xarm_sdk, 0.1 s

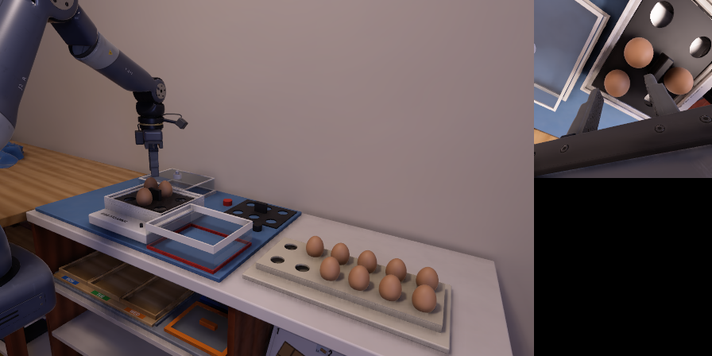R 555 65 138, 1 -1 -100, -64 -77 0, 56. Base. Camera -143 -667 426, 85 44 -29, 47 -88 6
arm.set_servo_cartesian([554.6, 65.0, 138.1, 179.8, -0.7, -39.9])
arm.set_gripper_position(431)
base.move(0.0, 0.0, 0.0)

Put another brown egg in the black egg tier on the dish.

arm.set_servo_cartesian([553.8, 8.3, 153.4, 179.8, -1.2, -39.9])
